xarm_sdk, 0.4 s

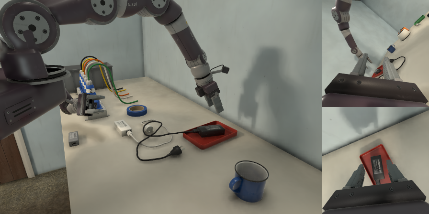R 460 -642 138, 17 -40 -90, -92 -39 0, 64. L 373 -174 161, -40 -89 24, -50 -1 -87, 46. Camera -364 -538 465, 91 14 -38, 15 -99 -1
right.set_servo_cartesian([459.5, -642.1, 137.9, -179.8, -25.9, -67.2])
right.set_gripper_position(575)
left.set_servo_cartesian([373.4, -173.8, 160.8, -74.3, -25.9, 148.9])
left.set_gripper_position(415)

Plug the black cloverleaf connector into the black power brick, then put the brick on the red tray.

right.set_servo_cartesian([458.7, -641.1, 140.9, -179.9, -25.5, -67.2])
left.set_servo_cartesian([373.8, -174.5, 160.6, -74.4, -25.9, 148.9])
